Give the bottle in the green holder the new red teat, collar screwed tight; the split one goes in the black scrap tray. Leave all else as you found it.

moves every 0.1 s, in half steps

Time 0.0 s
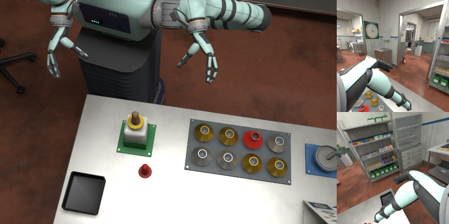C564 R443731396556558441422513438081t513490603i518589604m503590605e368703461 L532726391464564433421517559081t513510603i518411604m503411605e590740454

R499498504 L499496504
B500500505
B499500516
B497501531
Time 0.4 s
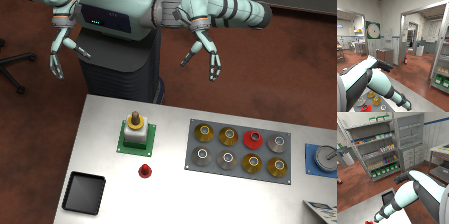C564 R445731396557558442424513437081t513490603i518589604m503590605e369703459 L534726392465564432420517557081t513510603i518411604m503411605e591740457

B496501546
B495501557
R501496504 B495501564
B495501568
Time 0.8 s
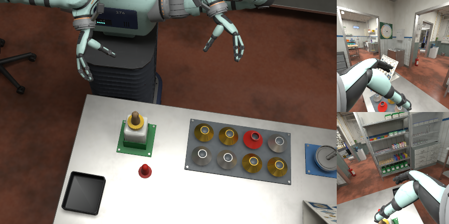C564 R468730397567558455437512423081t513490603i518589604m503590605e378703445 L556726410479564426410517540081t513510603i518411604m503411605e598740480

B495500567
B495500562
B496501554
B497501542
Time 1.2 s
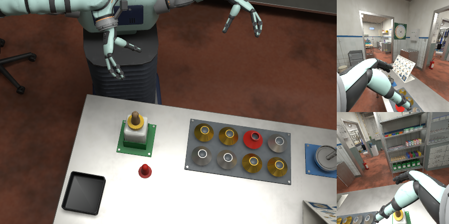C564 R487731400574558468452513413081t513490603i518589604m503590605e391703431 L571726430493564424404517523081t513510603i518411604m503411605e600740508

L497498501 B497501527
B499500512
hold
hold
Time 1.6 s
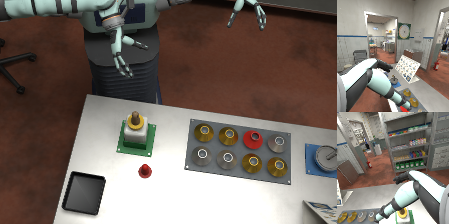C564 R491731402576558470455513411081t513490603i518589604m503590605e395703428 L574727434495564424403517520081t513510603i518411604m503411605e600740515

hold
hold
hold
E494498
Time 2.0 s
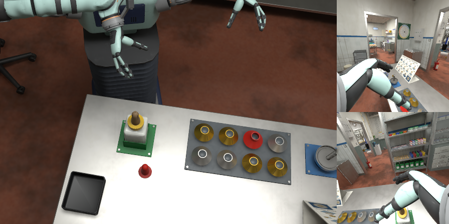C564 R491731401576558470455513411081t513490603i518589604m503590605e395703428 L574726433495564424403517520081t513510603i518411604m503411605e600740515

E473490
E442479
E409467
E383457
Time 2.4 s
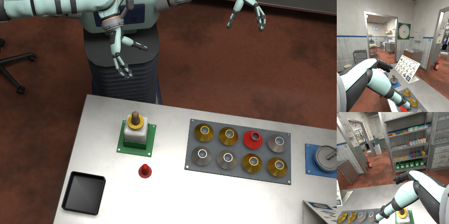C564 R491731401576558470455513411081t513490603i518589604m503590605e395703428 L574726433495564424404517520081t513510603i518411604m503411605e600740515

E369452
E370453
E386459
E415469
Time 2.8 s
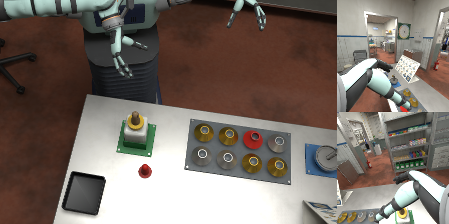C564 R491731401576558470455513411081t513490603i518589604m503590605e395703428 L574726433495564424404517520081t513510603i518411604m503411605e600740515

E450482
hold
hold
hold
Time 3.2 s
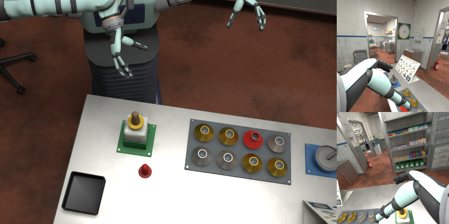C564 R491731401576558470455513411081t513490603i518589604m503590605e395703428 L574726433495564424404517520081t513510603i518411604m503411605e600740515

hold
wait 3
L501498502
L507504502505502503500
L513510502508502506500
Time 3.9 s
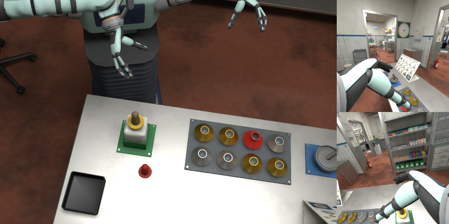C564 R491731401576558470455513411081t513490603i518589604m503590605e395703428 L575728433494566425403515521081t513510603i518411604m503411605e600741516

L521516500511504507500e505520503
L529522498514508512500e507530502
L534530496517512516500e507538504
L536540493518516518500e509548502
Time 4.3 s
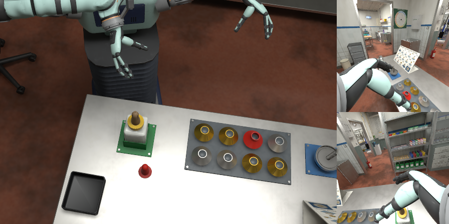C564 R491731401576558470455513411081t513490603i518589604m503590605e395703428 L582735433481573434404502530081t513510603i518411604m503411605e601747517

L534548488517522522500e509554495
L528556481516528526500e509562489
L519564473515536529500e508568479
Re502504499 L507570462511544530500e506574465
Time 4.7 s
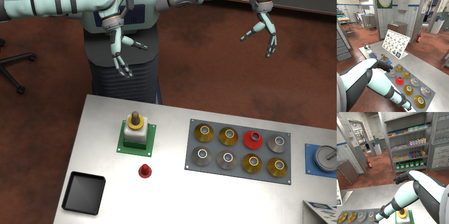C564 R491731401576558470455513411081t513490603i518589604m503590605e395703428 L587749428451572452417477551081t513510603i518411604m503411605e603761514

L493570448505550532500e503576453
L472570435500556534500e498576436
L450568425495560533500e492572419
L429564417490562530500
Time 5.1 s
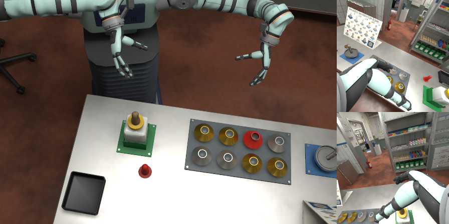C564 R491731402575558470455513411081t513490603i518589604m503590605e395703428 L580763415422558477449462578081t513510603i518411604m503411605e603777500

L407552411483564528500
L385542409480564525500e469544388
L370532414479562519500e462526386
L357524422475558516500e455510384
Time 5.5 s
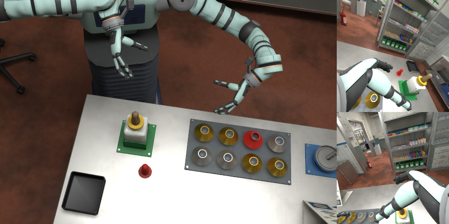C564 R491731401575558470455513412081t513490603i518589604m503590605e395703428 L552773393410540518507471596081t513510603i518411604m503411605e597786475

L350516432476554511500e448500388
L352510444477550507500e443488394
L357508455476544503500e442478405
L367508467477538499500e444470417
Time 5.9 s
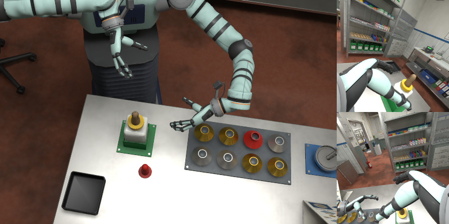C564 R491731401575558470455513412081t513490603i518589604m503590605e395703428 L521777381421542544544489589081t513510603i518411604m503411605e585784451

L379506478480534496500e445466429
L397506485481528493500e449464440
L414506490481522493500e455466453
L432504495483516493500e462470463
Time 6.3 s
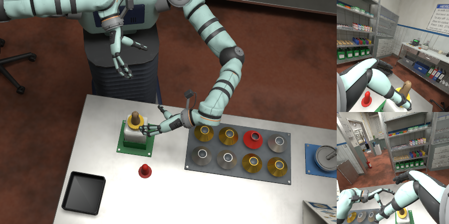C564 R490731401576558470455513411081t513490603i518589604m503590605e395703428 L499779377434553554562498579081t513510603i518411604m503411605e574775438

R499498502 L451502498488512493500e471476473
L468502499493508496500e478484482
L483500499495504497500e486492489
hold
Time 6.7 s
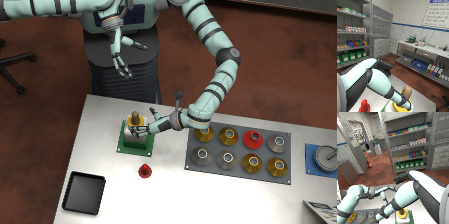C564 R490731401576558470455513411081t513490603i518589604m503590605e395703428 L494780376439557554566500575081t513510603i518411604m503411605e569771433

hold
L499496504
hold
L497502505500502500500t500497501i500503501m500503500
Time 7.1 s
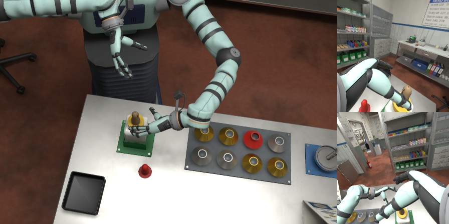C564 R490731401576558470455513411081t513490603i518589604m503590605e395703428 L493780377439557554566500575081t513510603i518411604m503411605e570771433

L494518508500510500500t500495501i500505501m500505500e484520494
L489538514500518500500m500505500e468540491
L482562522500528500500t500495501i500504501e452556487
L477578528500536500500t500487502i500509501m500505500e443552486
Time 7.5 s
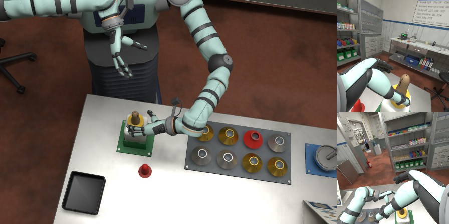C564 R490731401576558470455513411081t513490603i518589604m503590605e395703428 L491791380449557564578500562075t513504605i518417606m503416605e564779432

L479574527500534500500t499500500i500500499m500501500e442544488
L482560524500528500500t500503499i500497499e447532491
L487542519499520498500i500495499e460520493
L493524512499512498500e473512493
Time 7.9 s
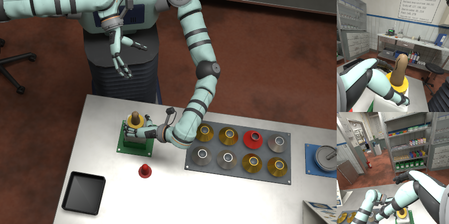C564 R490731401576558470455513411081t513490603i518589604m503590605e395703428 L488804385462557573589500546075t513504604i518417605m503417605e554787430

L498510507500506500500
L499500502
hold
hold
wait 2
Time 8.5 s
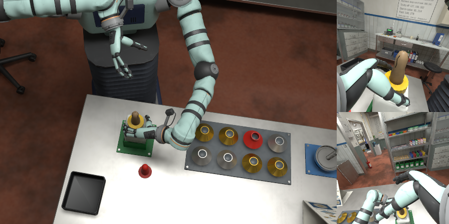C564 R490731401576558470455513411081t513490603i518589604m503590605e395703428 L488805385463557573589500545076t513505604i518416605m503417605e552788430

L499494504
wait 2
Lt500499500i500501500m500501500
Lt500494500i500506500m500505500
hold
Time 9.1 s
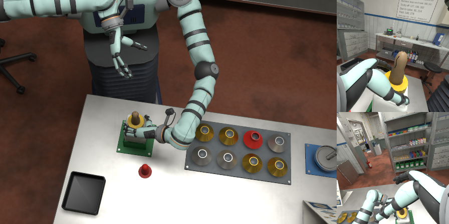C564 R490731401576558470455513411081t513490603i518589604m503590605e395703428 L488805385463557573589500545069t513501604i518420605m504420605e552788430

Lt500494500i500505500m500505500
Lt500494500i500506500m500505500
Lt500494500i500506500m500505500
Lt500494500i500506500m500505500
Lt500499500i500500501m500505500
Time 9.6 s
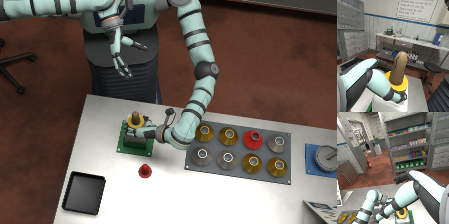C564 R490731401576558470455513411081t513490603i518589604m503590605e395703428 L488805385463557573589500545057t513495604i518426605m504426605e552788430

Lt500493500i500505500m500502500
Lt501480498i500513499m500505499
Lt502469495i500520498m500509499
L501496504498494501500t502467493i499521497m500510498
L503496503498484501500t502466493i499522496m500512498
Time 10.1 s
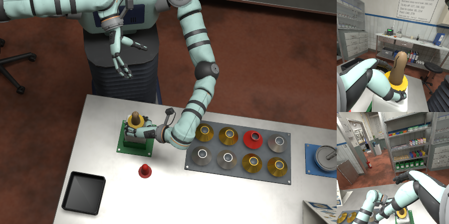C564 R490731401576558470455513411081t513490603i518589604m503590605e395703428 L488805385462557572588500547053t513493604i518428605m503427605e553789430

L503498503500474500500
L503498503500464500500
L506498505500458500500
L506498505500458500500
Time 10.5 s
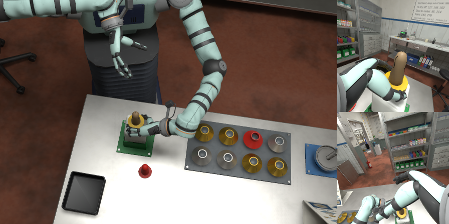C564 R490731401576558470455513411081t513490603i518589604m503590605e395703428 L488804385445558560574500568053t513493605i518429605m503428605e563794438

L504498505501470502500
L501498504501486502500
hold
hold
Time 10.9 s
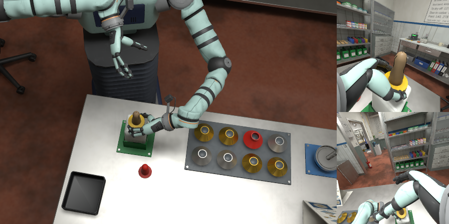C564 R490731401576558470455513411081t513490603i518589604m503590605e395703428 L488804385436557552563500577053t513493605i518429605m503428605e567797442

L501498502500498500500
L501498504500484500500
L502498506499470498500
L504500507499452498500
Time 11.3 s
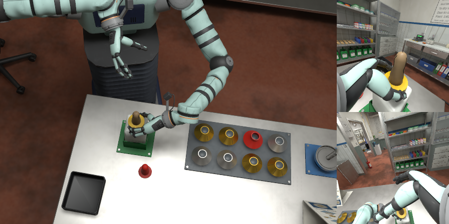C564 R490731401576558470455513411081t513490603i518589604m503590605e395703428 L488804385431558544554500584053t513493605i518429605m503428605e570798445

L504500507500438500500
L503500510500432500500e535516546
L502500512500432500500e512532540
L499500511501432502500e484552532
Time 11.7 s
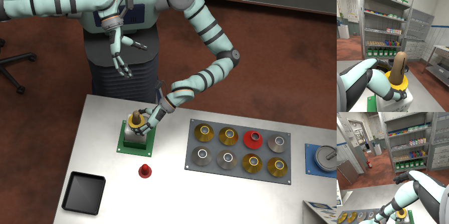C564 R490731401576558470455513411081t513490603i518589604m503590605e395703428 L488804386419558506508500600053t513493605i518429605m503427605e577802455

L497500509501432502500e457568525
L498498509500430500500e432574516
L497498509500430500500
L497498509500430500500
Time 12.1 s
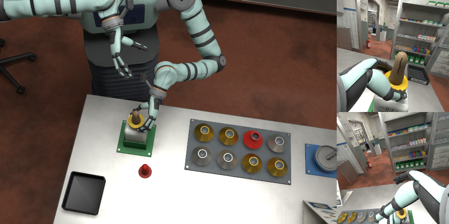C564 R490731401576558470455513411081t513490603i518589604m503590605e395703428 L488804386426558465457500590053t513493605i518429605m503427605e564817459

L496498507500428500500
L494498508500428500500
L494498508500432500500e370532512
L493498506499444498500e396514508
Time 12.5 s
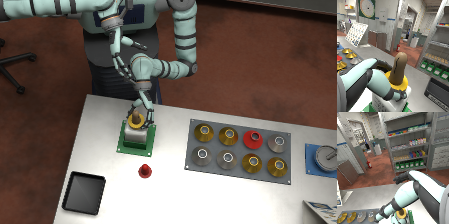C564 R490731401576558470455513411081t513490603i518589604m503590605e395703428 L488804386450557435421499561053t513493605i518429605m503427605e536828461

L495498506499460498500e425506506
L497498505500478500500
hold
hold
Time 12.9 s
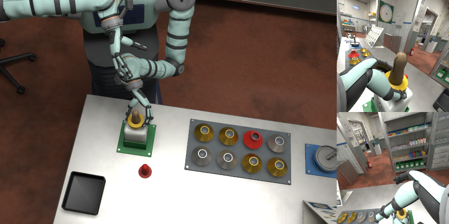C564 R490731401576558470455513411081t513490603i518589604m503590605e395703428 L488804386468557425408500540053t513493605i518429605m503427605e525829462

hold
L501498502500502500500t501474495i499516498m501508499
Lt500491500i500506500m500503500
L501498502500502500500t500501500i500499500m500499500
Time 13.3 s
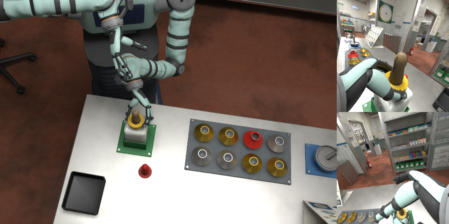C564 R490731401576558470455513411081t513490603i518589604m503590605e395703428 L488804386467557425408500540054t513494605i518428605m503427605e525828461

Lt500501500i500499500m500499500
L501498502500502500500t500501500i500498500m500498500
L501498502500506500500t500501500i500498500m500498500
L502496501500522500500t499506499i500495500m500495500
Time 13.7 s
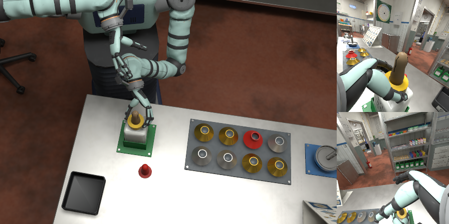C564 R490731401576558470455513411081t513490603i518589604m503590605e395703428 L488804386463557427411500545059t514497605i518425605m503425605e527829461

L506496498500544500500t499508499i499492500m500492500e586488487
L507496496500568500500t499505500i499494500m500495500
L509498495500588500500i500498500m500499500e676438481
L507498496500598500500
